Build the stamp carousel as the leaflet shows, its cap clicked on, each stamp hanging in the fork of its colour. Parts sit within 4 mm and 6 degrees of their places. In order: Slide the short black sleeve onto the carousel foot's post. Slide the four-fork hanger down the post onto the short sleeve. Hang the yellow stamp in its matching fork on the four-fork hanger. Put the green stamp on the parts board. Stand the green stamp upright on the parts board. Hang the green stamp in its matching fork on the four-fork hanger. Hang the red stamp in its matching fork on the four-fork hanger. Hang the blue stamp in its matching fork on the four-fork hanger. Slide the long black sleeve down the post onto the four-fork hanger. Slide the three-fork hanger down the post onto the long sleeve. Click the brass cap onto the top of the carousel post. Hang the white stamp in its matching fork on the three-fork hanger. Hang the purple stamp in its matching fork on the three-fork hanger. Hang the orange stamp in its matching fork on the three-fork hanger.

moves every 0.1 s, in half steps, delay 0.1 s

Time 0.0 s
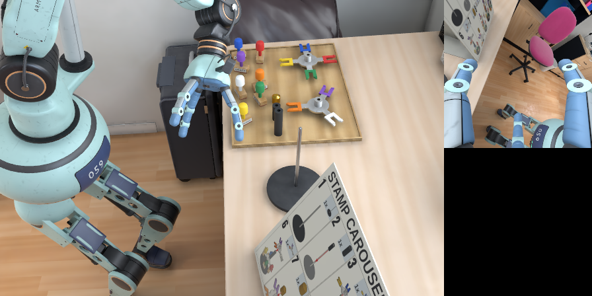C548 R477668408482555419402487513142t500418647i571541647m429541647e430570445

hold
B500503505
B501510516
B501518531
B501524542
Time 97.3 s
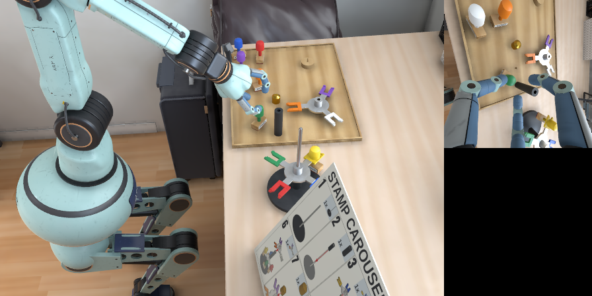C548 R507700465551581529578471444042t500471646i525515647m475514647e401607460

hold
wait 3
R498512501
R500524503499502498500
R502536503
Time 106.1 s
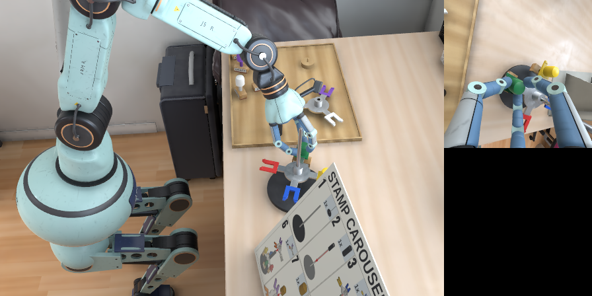C548 R534705426538585464468475409022t500479646i516509646m484509646e434614456

R519502493500538500500
R518500491500534500500
R515500491500530500500
R511500494500522500500
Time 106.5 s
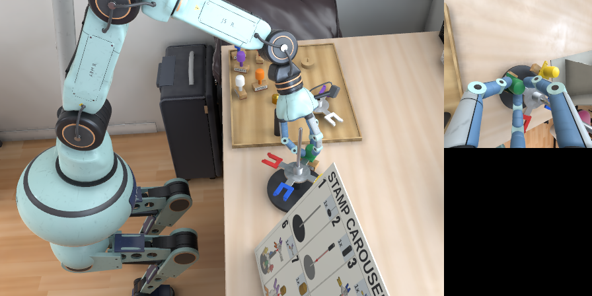C548 R538705424527585455445476420022t500479646i516509646m484509646e442618456

R508500497500514500500
R503500498499508498500
hold
hold
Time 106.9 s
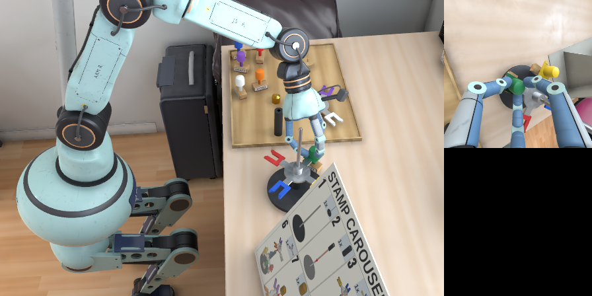C548 R539705423523585453437476426022t500479646i516509646m484509646e444619456

hold
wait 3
R500500503500498503500t499510496i493494497m510494495
R500498503500496503500
hold
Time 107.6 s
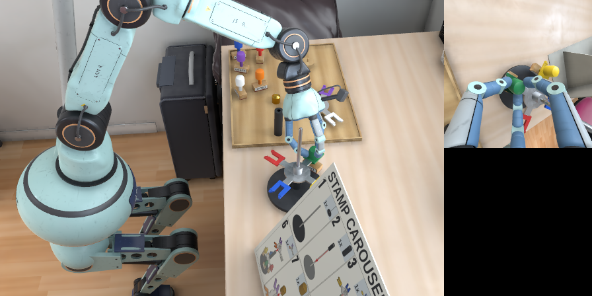C548 R539705424522585453438475426022t500480646i517509646m484509646e444619456

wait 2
Rt500507497i494496497m508495496
Rt500502499i498499499m503498499
Rt500499500i501501500m499500500
Rt500497500i503501500m497502500
Rt500496500i503502500m496502500
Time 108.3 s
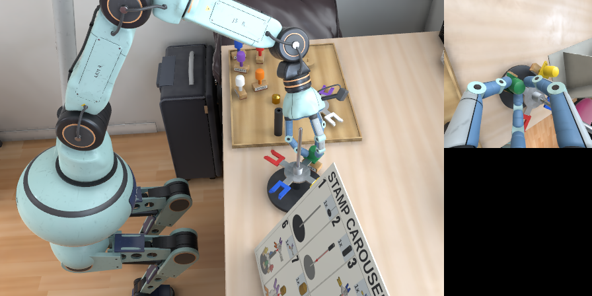C548 R539705424523585453438475425025t500478646i518510647m483510646e444619456

hold
Rt500499500i503502500m497502500
hold
Ri501501500m498501500
